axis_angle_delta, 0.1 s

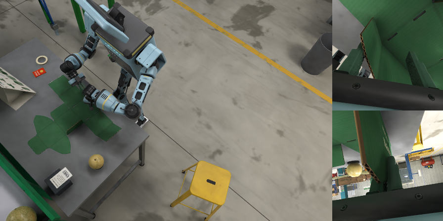R 380 -65 120, 1 80 -60, -100 2 0, 3. L 418 86 116, -1 -1 -100, 58 -81 0, 66. Base. Camera 772 907 1647, -40 -25 -88, -67 74 9

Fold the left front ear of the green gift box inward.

right position: -0.1 0.0 -0.2; rotation: -0.69 0.13 0.71 1.0; gripper: 0.0
left position: 1.3 -1.6 0.0; rotation: -0.04 -0.04 -1.00 8.0; gripper: 6.3
base: 0.0 0.0 0.0
